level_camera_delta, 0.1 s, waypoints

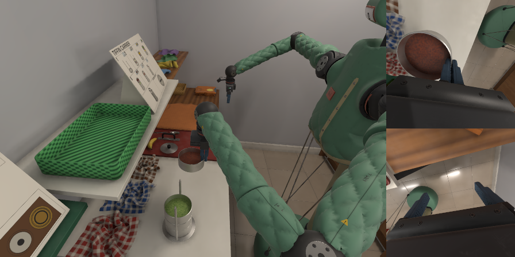R 284 667 1474, 0 100 0, 12 0 99, 110. L 57 566 655, 1 100 0, 99 -1 -12, 3. Base. Camera 827, 1 54 84, 100 -2 0

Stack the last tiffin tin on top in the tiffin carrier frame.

R500501500500500500500 L470500410500501501497 B500500499
